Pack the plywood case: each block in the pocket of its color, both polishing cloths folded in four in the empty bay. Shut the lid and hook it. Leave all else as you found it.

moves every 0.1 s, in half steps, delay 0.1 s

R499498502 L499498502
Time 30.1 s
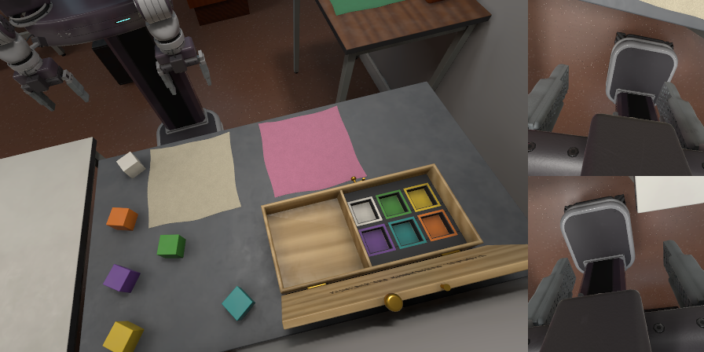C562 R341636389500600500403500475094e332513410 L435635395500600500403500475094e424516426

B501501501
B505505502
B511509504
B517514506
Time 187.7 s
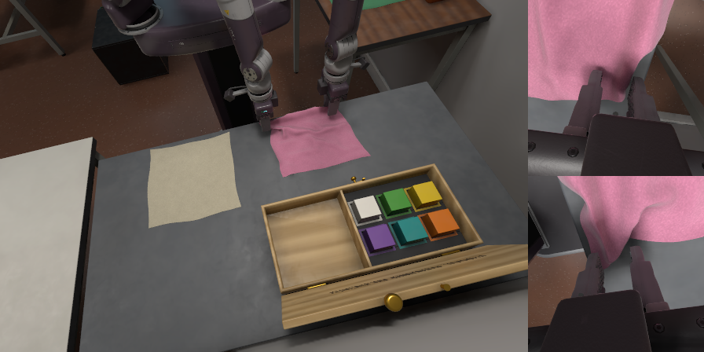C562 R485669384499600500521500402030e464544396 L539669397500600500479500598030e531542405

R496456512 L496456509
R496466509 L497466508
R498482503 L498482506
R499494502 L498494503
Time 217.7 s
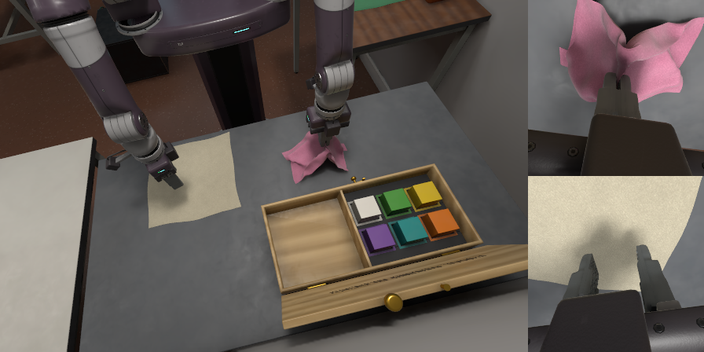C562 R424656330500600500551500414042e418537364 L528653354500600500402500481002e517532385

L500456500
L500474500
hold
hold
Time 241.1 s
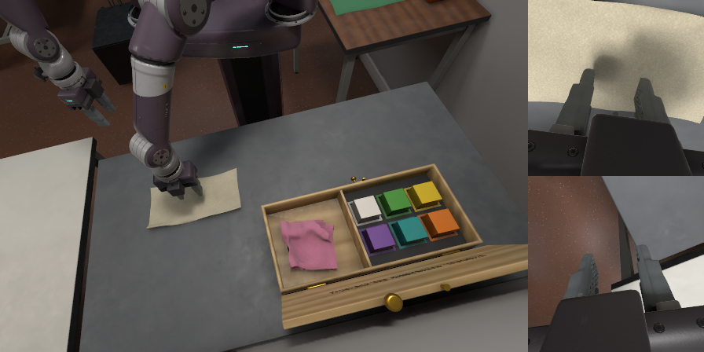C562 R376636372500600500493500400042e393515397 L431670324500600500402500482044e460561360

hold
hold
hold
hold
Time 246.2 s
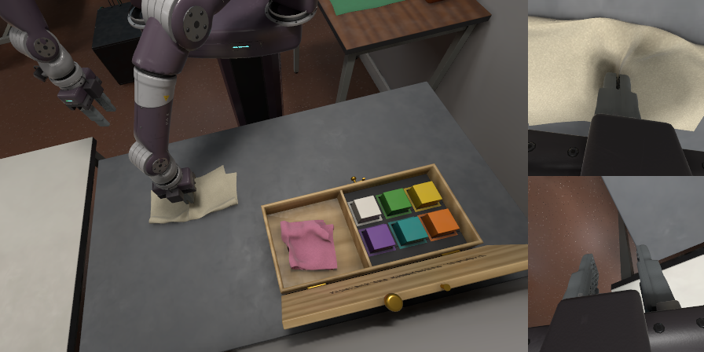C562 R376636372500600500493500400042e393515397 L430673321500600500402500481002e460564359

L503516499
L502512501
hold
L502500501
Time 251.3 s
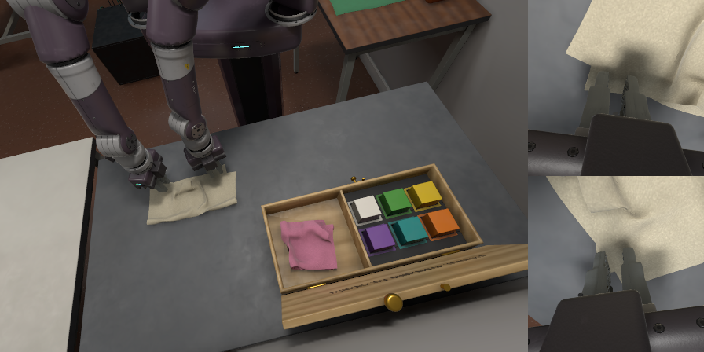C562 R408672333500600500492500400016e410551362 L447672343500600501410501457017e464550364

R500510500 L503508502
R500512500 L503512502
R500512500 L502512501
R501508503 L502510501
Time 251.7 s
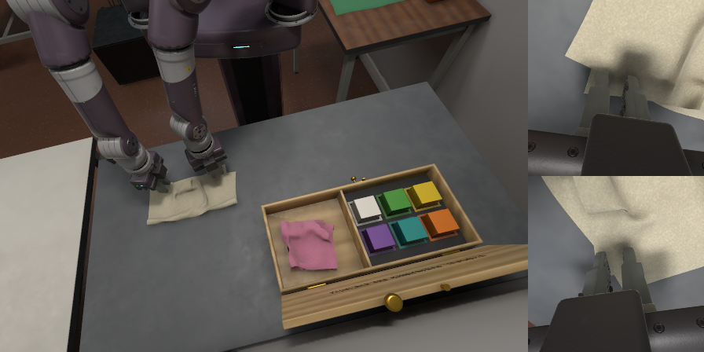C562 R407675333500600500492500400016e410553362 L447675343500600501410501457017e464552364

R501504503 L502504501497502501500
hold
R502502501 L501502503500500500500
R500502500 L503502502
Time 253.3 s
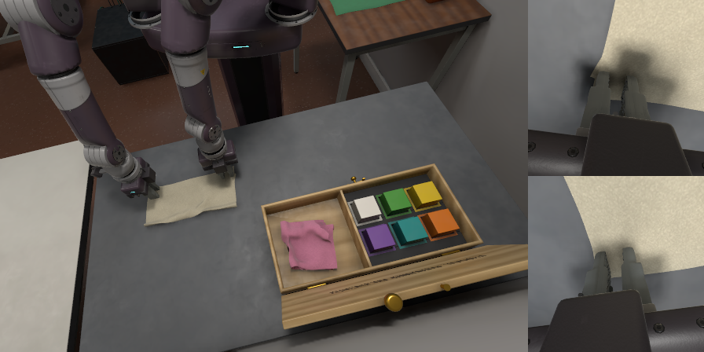C562 R399675329500600500516500401016e404555361 L455675342500600500402500479016e468551361

hold
hold
R500478500 L505486503
R499456502 L503472502501500498503
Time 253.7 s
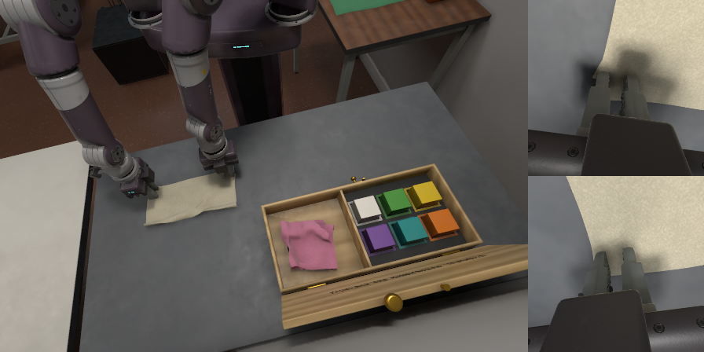C562 R399675329500600500518500402016e404554361 L456675342500600500402500479016e469550362

R494438513499502502500 L493464495
R489430526500504500508 L485464490500502500509
R478434550500508500500 L468474480
R463442571502512501506 L454488471500502500509
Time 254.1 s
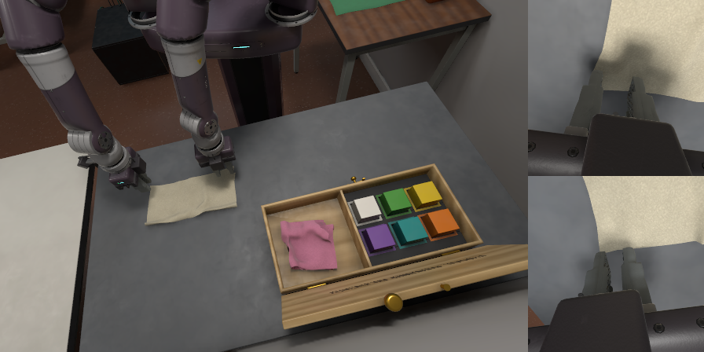C562 R397661333500600499515499401024e402540368 L453667340500600500402500480028e468546363

R456444581502514501500 L450494468500504500500
R456446584502514501506 L451496466500504500508
R457446587502514501500 L451498466
R458446585503514499506 L451500469500502500503
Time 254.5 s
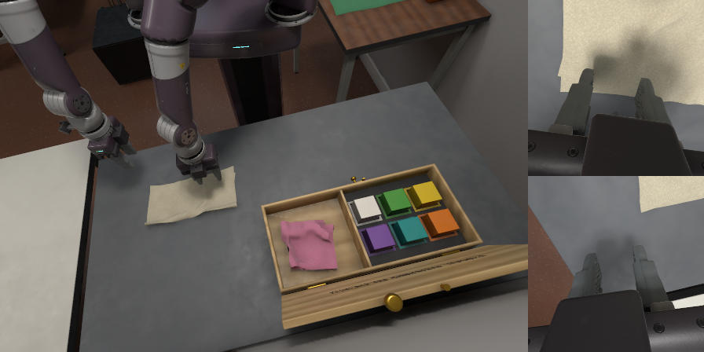C562 R387649350499600499505499400035e397526381 L442666333501600501402501482045e464551362

R458448582503514499500 L461510473499504502500
R460450579502514501503 L470522477
R470460564502510501500 L480526484
R481472545502506501500 L487522491
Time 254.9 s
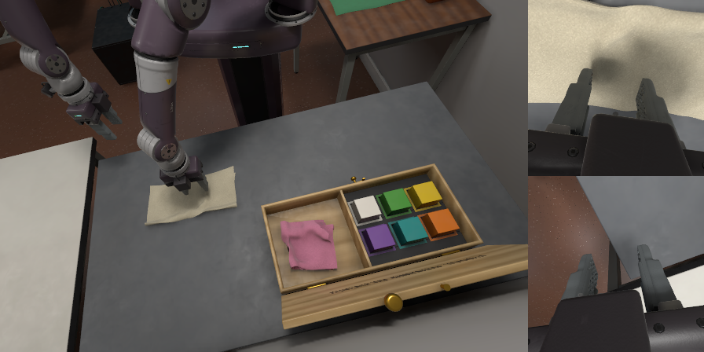C562 R378638367500600498495498400044e393516395 L434670327501600501401501484048e460559360

R490484525502504501500 L493512495
hold
hold
L503500502
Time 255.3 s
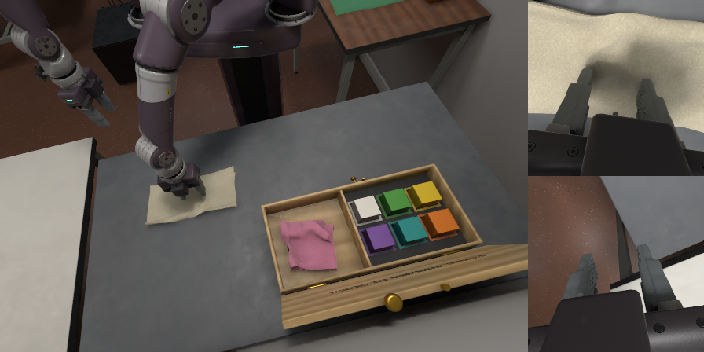C562 R376636372499600499493499400044e393515397 L432672326500600501401500484048e460561360

hold
hold
hold
L503498502
hold
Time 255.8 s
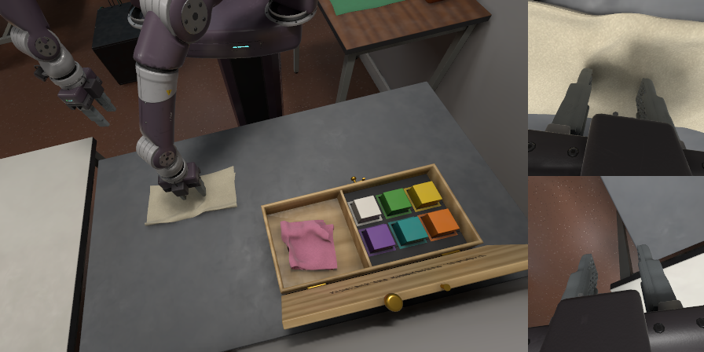C562 R376636372499600499493499400044e393515397 L432672326500600500401500484048e460561360

hold
hold
L502504497
L503514492498498499500
L503520495
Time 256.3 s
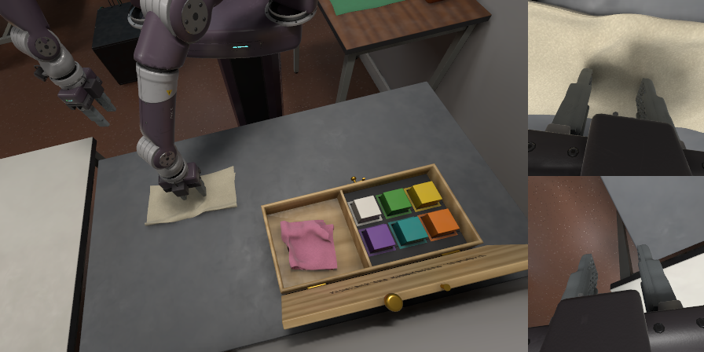C562 R376636372499600499493499400044e393515397 L432673325500600500401500484048e460563360

L501518498
L503518502
hold
L505514503
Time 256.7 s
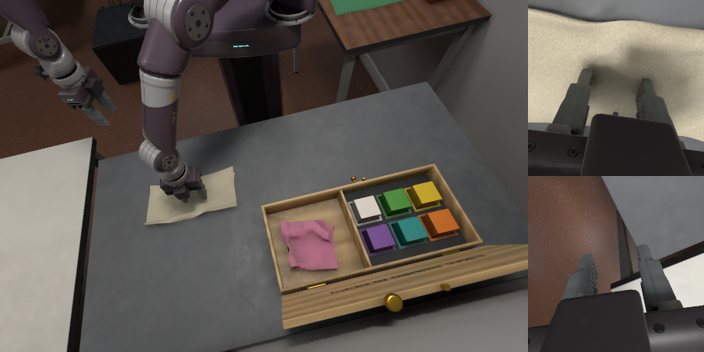C562 R376635372499600499493499400044e393515397 L432675325500600500401500483048e460564359

L505514503500500500500
L505512503
hold
hold
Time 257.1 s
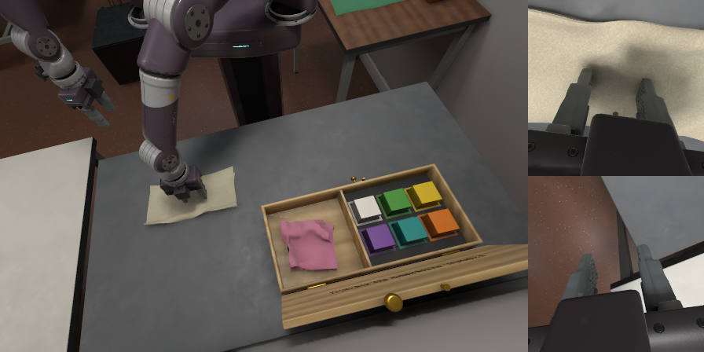C562 R376636372499600499493499400044e393515397 L432675325500600500401500483048e460564359

hold
L505512503502500501490
L504512505502500501490
L503512507500500500490
L504512508500500500490
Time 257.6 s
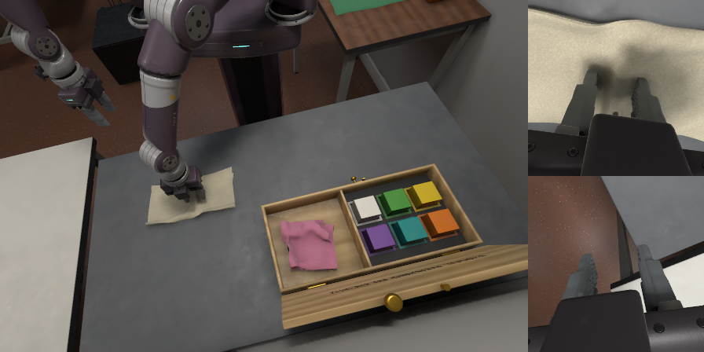C562 R376636372499600499493499400044e393515397 L432675325500600500401500484037e460564359

L503512509500500500490
L503514509500500500490
L503512509503500499490
L505512511503500499491
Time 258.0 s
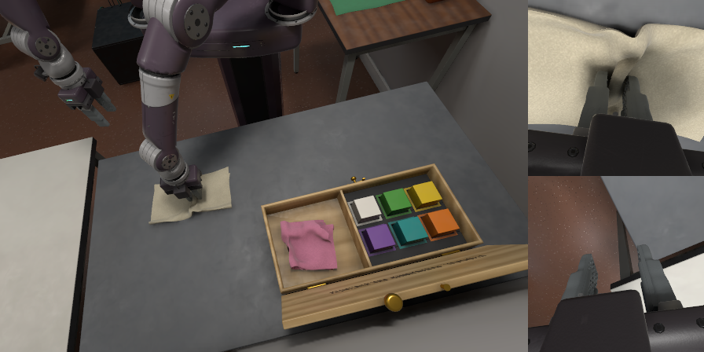C562 R376636372499600499493499400044e393515397 L432675325500600500401500484018e460564360

L504512508500500500491
L504512508500500500494
L504514508500500500494
L504514508501500498495
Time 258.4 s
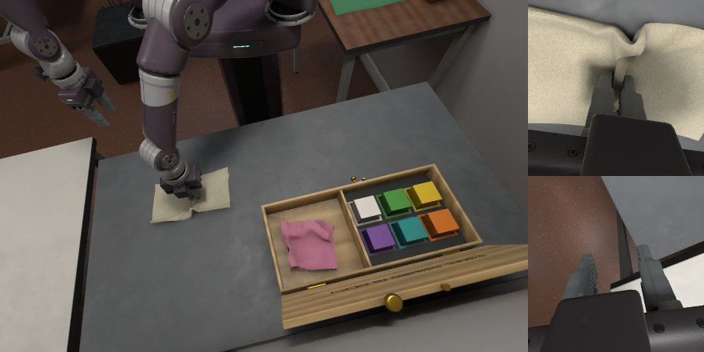C562 R376636372499600499493499400044e393515397 L432675325499600499401499483010e460563360

hold
hold
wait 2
L502500504500500500500
L505500506
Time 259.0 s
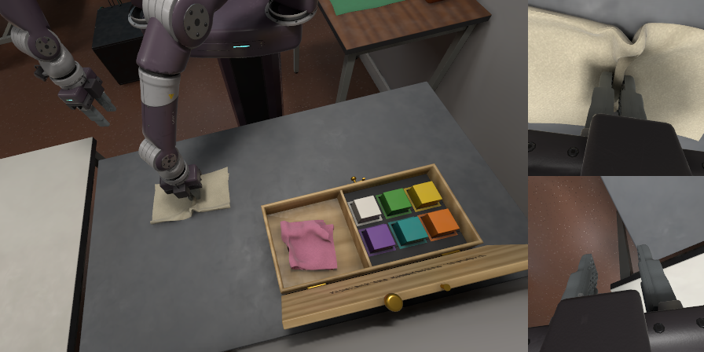C562 R376636372499600499493499400044e393515397 L432675326500600500401500483010e460563360

L504498505
L504494505
hold
L503496502
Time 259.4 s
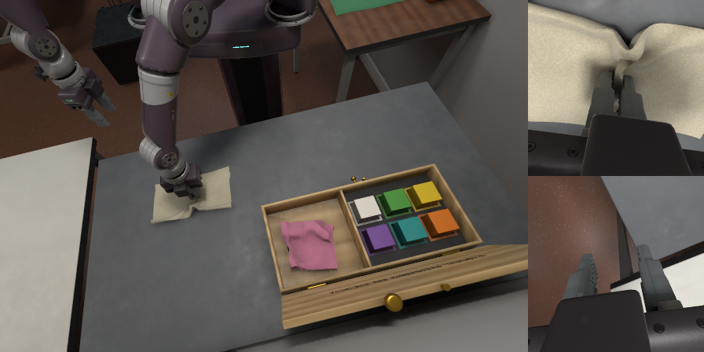C562 R376636372499600499493499400044e393515397 L433674326500600500401500483010e460562360

hold
hold
L502498501502500501510
L502496501502500501506
L502494501500500500500
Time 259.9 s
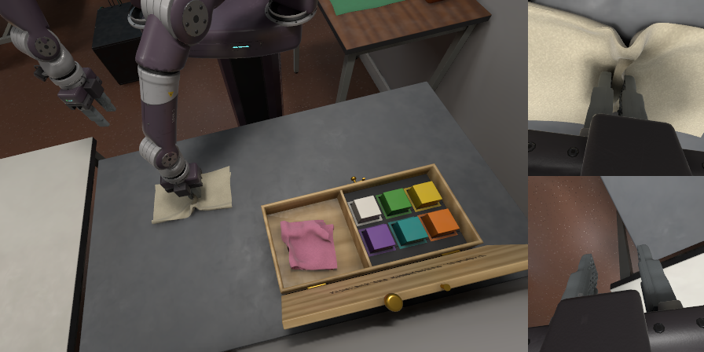C562 R376636372499600499493499400044e393515397 L433674326500600501401500483018e460562360

hold
hold
L502498501500500500492
L502498501500500500492
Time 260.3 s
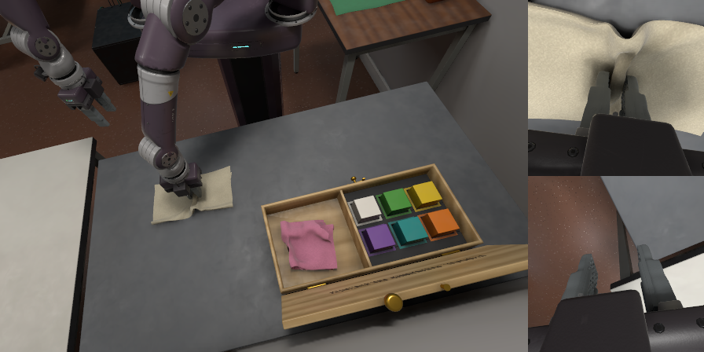C562 R376636372499600499493499400044e393515397 L433674326500600500401500483011e460562360

L502498501500500500495
L502498501500500500495
L502498501500500500495
hold
hold
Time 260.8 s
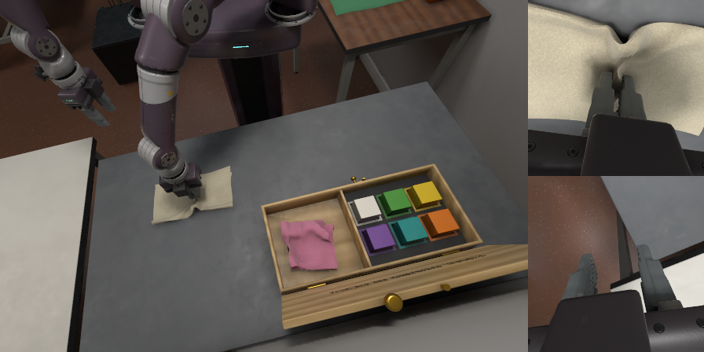C562 R376636372499600499493499400044e393515397 L432673326500600501401500483010e460562360

L503482502
L504466505
L502460504
L503460502
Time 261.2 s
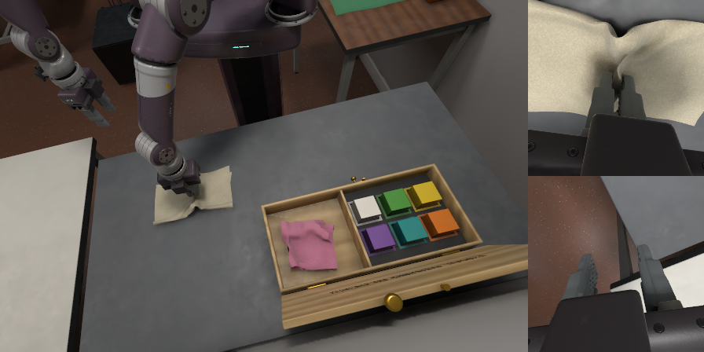C562 R376636372499600499493499400044e393515397 L433667327500600500401500483010e461556361

L502474501
L502492501
hold
hold
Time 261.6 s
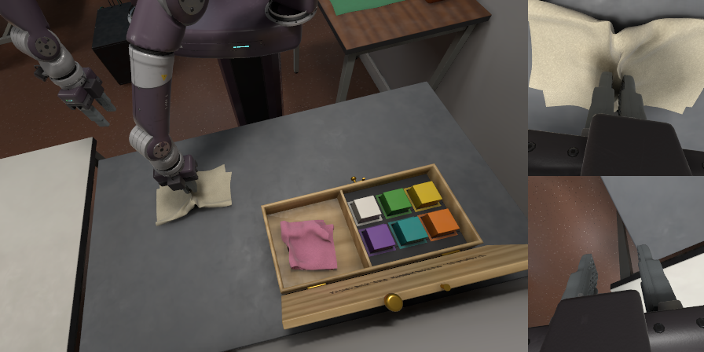C562 R376636372499600499493499400044e393515397 L433665326500600501401500483010e461554361

hold
hold
L503510502
L503524502
L502530501
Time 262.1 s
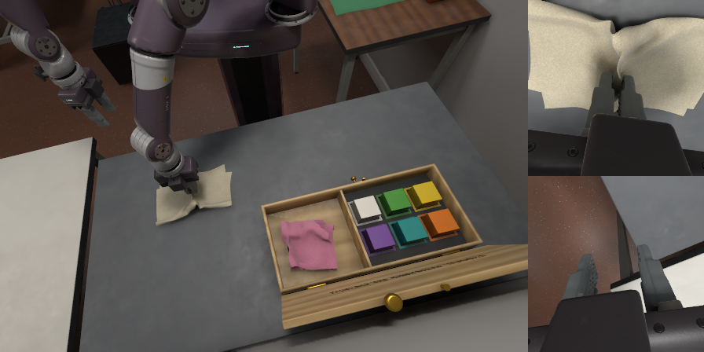C562 R376636372499600499493499400044e393515397 L433668327500600501401500483010e461556361

L501530498
L503530499
L502526501
L502514501
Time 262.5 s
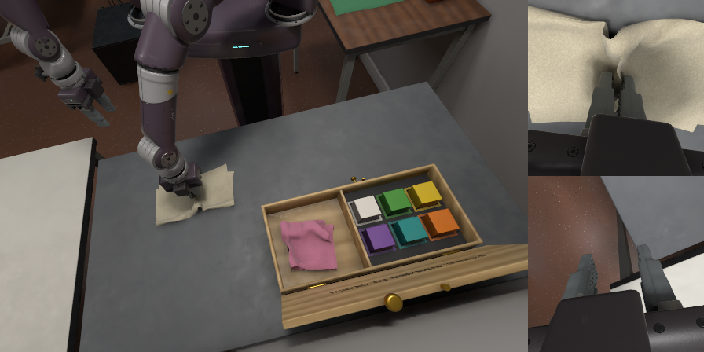C562 R376636372499600499493499400044e393515397 L433674326500600501401500483010e460562360

hold
hold
hold
L502500501500500500510
L502502501
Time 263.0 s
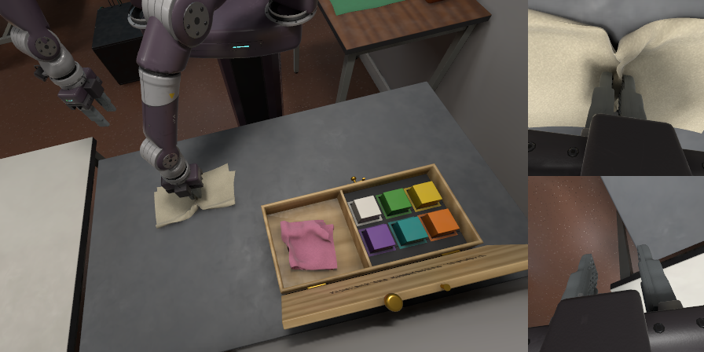C562 R376636372499600499493499400044e393515397 L433675326500600501401500483010e460563360

L502502501500500500503
L503504499
L501504498500500500510
hold
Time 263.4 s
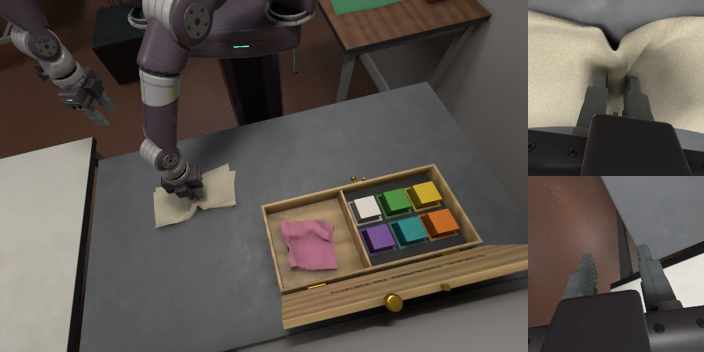C562 R376636372499600499493499400044e393515397 L433675326500600501401500483031e460563360

L503506499500500500511
hold
L504506501500500500510
hold
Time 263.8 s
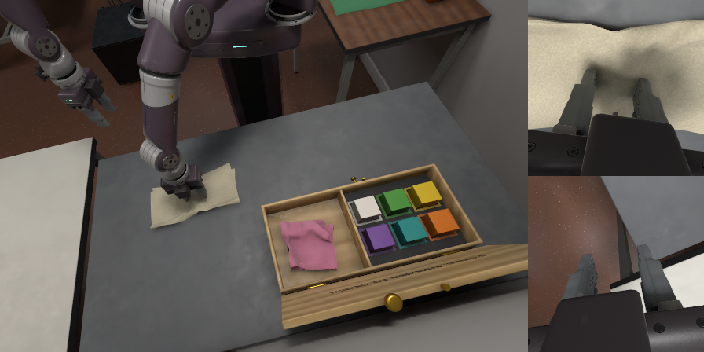C562 R376636372499600499493499400044e393515397 L433675325500600500401500484051e460563359

L504506501500500500511
R502498501 L503506499
hold
L504504501
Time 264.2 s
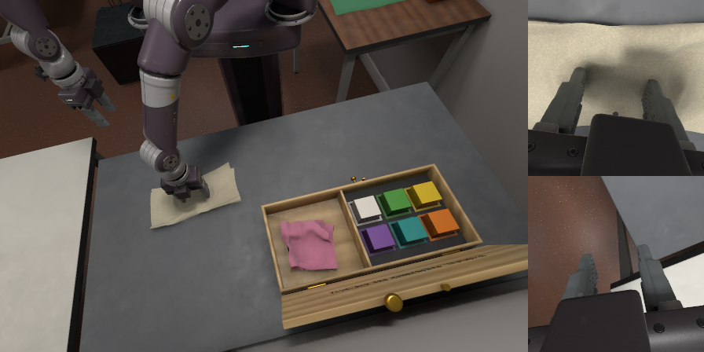C562 R375636372499600499493499400044e393515397 L433675325500600500401500484061e460563359

hold
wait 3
L503490502500498500497
L503482502500496500490
L502484501498490499490
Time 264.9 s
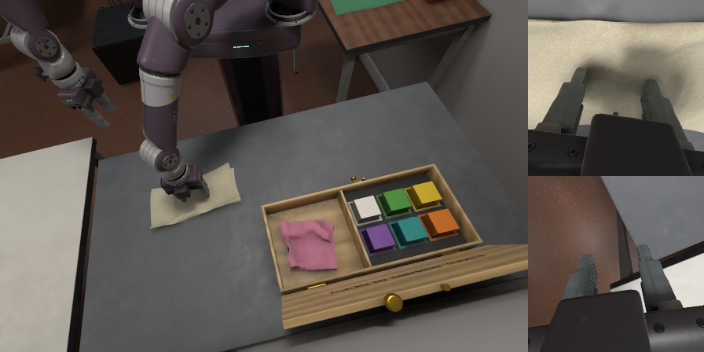C562 R375636371499600499493499400044e393515397 L433673325500600500402500482051e460562360

L502490501498486499491
L502494501500486500500
L502494501500490500500
L502496501500494500500
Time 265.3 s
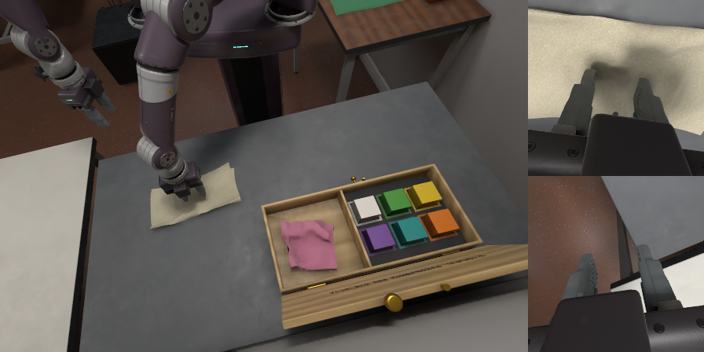C562 R375636372499600499493499400044e393515397 L433672325500600500404500473042e460560360

L502498501
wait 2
L502500501
L503510499
L504520498
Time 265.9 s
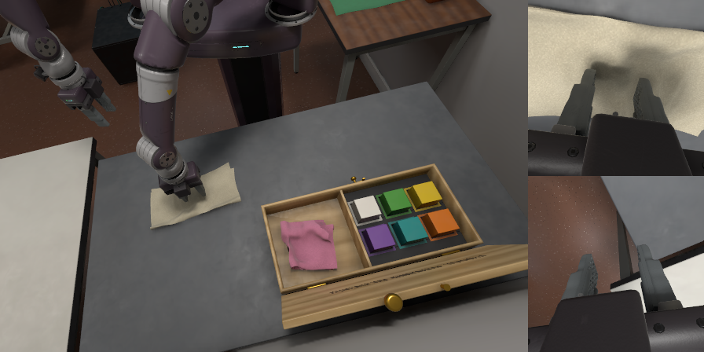C562 R375636372499600499493499400044e393515397 L433672325500600500404500472042e460562360

L504524498
L503520499
L505520503
L505518503
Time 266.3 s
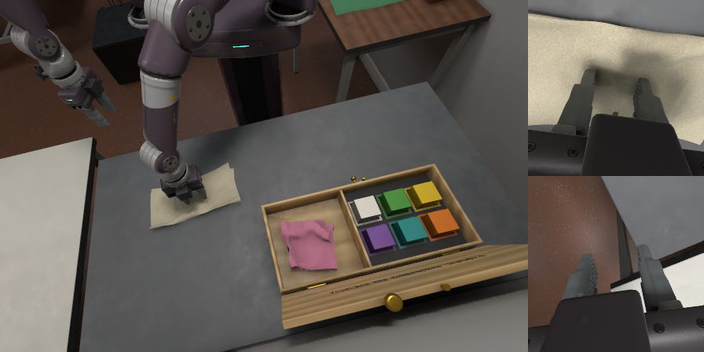C562 R376635372499600499493499400044e393515397 L433675324500600500404500472042e460564359

L505516503
L505514503503500499500
L505512503
hold
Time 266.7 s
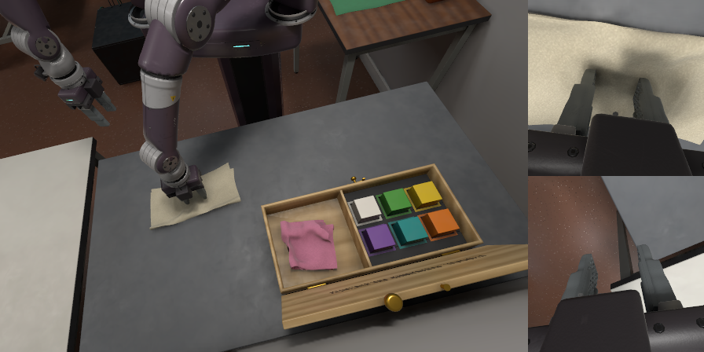C562 R376636372499600499493499400044e393515397 L433675324500600501404500472042e461564359

hold
L504512505501500498490
hold
L505512506501500498490
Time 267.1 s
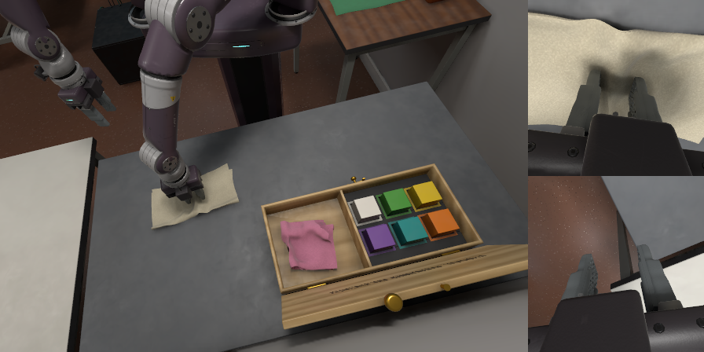C562 R376636372499600499493499400044e393515397 L433675324500600500404500472032e460564359

L504512508
L505512511501500498490
L505512511503500499490
L505512511503500499494
